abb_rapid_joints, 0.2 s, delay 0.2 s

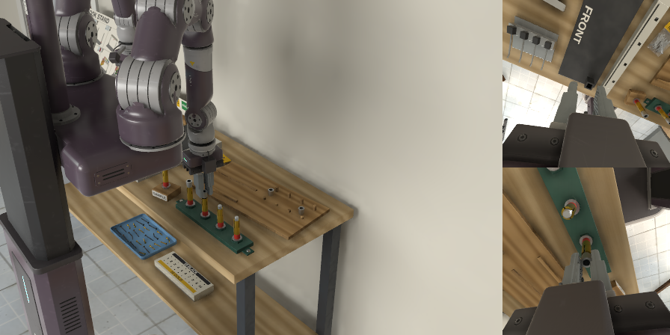R joints -39 42 53 85 97 0 39, 290 1 848, 0 0 -100, -99 11 0, 16. L joints 42 23 44 93 0 20 -22, 319 421 982, 0 0 -100, 34 -94 0, 27. Torso joints 851. Base. Camera -435 -1180 1749, 51 69 -52, 80 -60 0
T_ROB_R: MoveAbsJ [-39.4,42.5,52.7,84.9,97.1,0.0,38.8], vmax, fine, tool0;
T_ROB_R: g_MoveTo 16.0;
T_ROB_L: MoveAbsJ [41.7,23.2,44.2,92.8,-0.2,19.9,-21.7], vmax, fine, tool0;
T_ROB_L: g_MoveTo 26.8;
Set_torso [851.3];
Set_base [0.0,0.0,0.0];

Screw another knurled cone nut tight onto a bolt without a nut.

T_ROB_R: MoveAbsJ [-39.3,42.8,52.0,85.5,109.9,0.3,52.9], vmax, fine, tool0;
T_ROB_R: g_MoveTo 0.0;
Set_base [-0.2,0.2,0.0];
